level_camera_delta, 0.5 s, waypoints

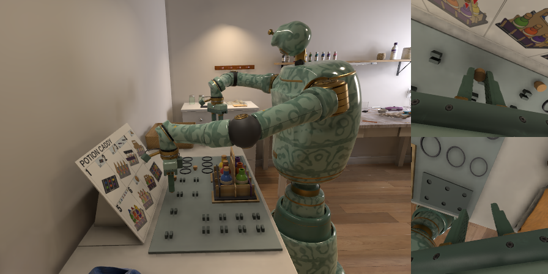R 55 313 1182, 1 100 0, -58 1 81, 42. L -138 434 775, 0 100 0, -18 0 98, 20. Base. Camera 496, -1 30 95, 100 3 0

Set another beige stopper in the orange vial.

R500500500 L626368537500510499480 B500500500
